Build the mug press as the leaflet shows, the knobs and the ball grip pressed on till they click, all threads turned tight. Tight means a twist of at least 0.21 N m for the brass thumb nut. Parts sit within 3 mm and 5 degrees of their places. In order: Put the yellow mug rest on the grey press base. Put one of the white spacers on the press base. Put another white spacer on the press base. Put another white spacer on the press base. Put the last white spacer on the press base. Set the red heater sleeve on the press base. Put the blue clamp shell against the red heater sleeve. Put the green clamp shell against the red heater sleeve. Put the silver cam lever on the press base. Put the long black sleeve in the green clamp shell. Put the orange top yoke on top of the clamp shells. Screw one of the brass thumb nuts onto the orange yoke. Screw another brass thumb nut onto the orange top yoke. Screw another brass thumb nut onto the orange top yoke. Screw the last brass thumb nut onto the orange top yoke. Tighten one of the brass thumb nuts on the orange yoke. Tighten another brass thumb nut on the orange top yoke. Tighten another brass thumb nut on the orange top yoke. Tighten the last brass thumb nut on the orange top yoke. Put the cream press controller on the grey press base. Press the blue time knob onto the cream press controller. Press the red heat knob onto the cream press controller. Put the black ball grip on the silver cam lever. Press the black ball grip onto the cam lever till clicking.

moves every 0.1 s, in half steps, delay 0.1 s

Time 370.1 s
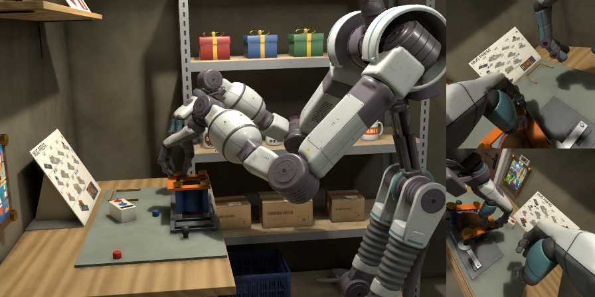C513 R464603747500600500413500450034t521530653i534585655m509585654e575611787 L458619703496600500598504482021t522463653i534424655m509420655e546604607

L500500498500546500500t502478493
L501500496502578500500
L499498494502562500500t501476492i498510497m500513495
L499498496502528500500t498474490i498511496m500514494
Lt497472489i497514495m500515494
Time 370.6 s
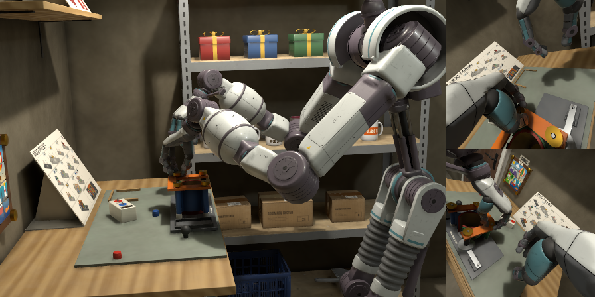C513 R464603747500600500413500450034t521530653i534585655m509585654e575611787 L458619702496600501584504446016t526460653i534425654m508422654e545600597

Lt496472489
L498498500502506500500
L498500498500540498500
L499500496500572500500
L499500496502576500500t495472489
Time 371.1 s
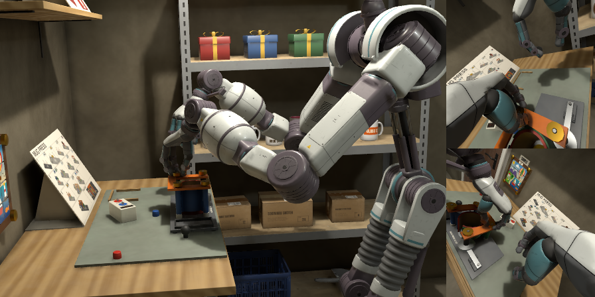C513 R464602747500600500413500450034t521530653i534585655m509585654e575611787 L458619702496600501573504432015t526460652i533426654m508422654e542596593

L499498496502558498500
L498498498500534498500t493472489i498513495
Lt490473489
L498498500
hold
